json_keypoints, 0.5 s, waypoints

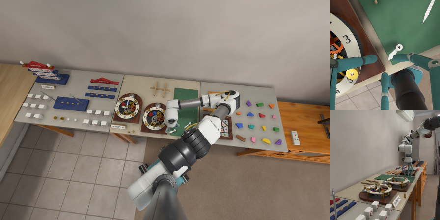R 243 -277 89, 0 0 -100, -98 20 -1, 36, tips 0 -24 199, 22 12 200, -21 12 200. Base. Head -39 67. Camera 19 -47 1229, 30 -24 -92, -62 -78 0
{"arm": {"points": [242.5, -276.8, 208.7, 270.5, -282.9, 88.9, 215.8, -271.6, 88.6], "thumb": [0.0, -24.3, 199.1], "index": [21.7, 11.8, 199.7], "middle": [-20.9, 11.8, 199.5]}, "base": [0.0, 0.0, 0.000], "head": [-0.674, 1.170]}

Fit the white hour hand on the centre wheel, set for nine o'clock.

{"arm": {"points": [212.2, -306.1, 174.7, 238.9, -299.6, 54.7, 185.2, -312.2, 54.7], "thumb": [0.0, -24.0, 199.9], "index": [21.8, 11.5, 199.9], "middle": [-21.3, 11.8, 199.6]}, "base": [-0.1, -0.3, 0.000]}
